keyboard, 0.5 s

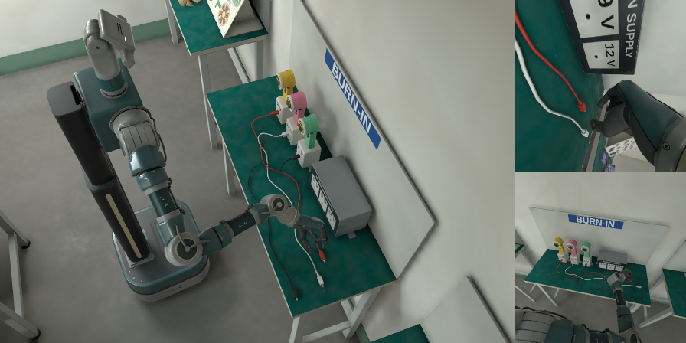R 194 1537 678, 27 71 -65, 94 -5 34, 16, tips 15 25 124, 15 69 125, 6 43 75, -10 40 67, -22 39 59. Base. Camera 2396, 0 84 54, 100 0 0

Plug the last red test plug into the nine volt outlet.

> d9 f15 s2 k1
